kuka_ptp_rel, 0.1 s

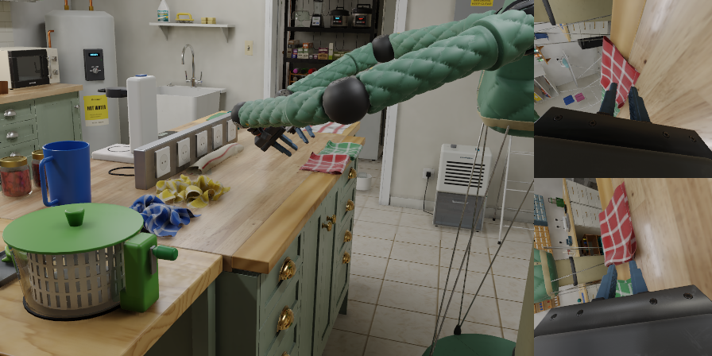R joints 80 32 -106 77 141 -81 -47, 758 -92 984, -64 50 -58, 67 0 -74, 23. L joints 66 35 -83 76 123 -94 -40, 761 132 983, -66 -45 -60, 67 0 -74, 22. Torso joints 859. Base. Camera 272 1827 1400, 31 -91 -28, -94 -33 2

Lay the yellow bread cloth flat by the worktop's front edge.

R: PTP_REL {A1 1.66, A2 1.63, A3 -0.87, A4 3.39, A5 -3.28, A6 2.00, A7 0.75}
R: GRIP(19.0)
L: PTP_REL {A1 0.90, A2 1.63, A3 -0.54, A4 3.44, A5 -2.96, A6 1.46, A7 0.62}
L: GRIP(18.7)
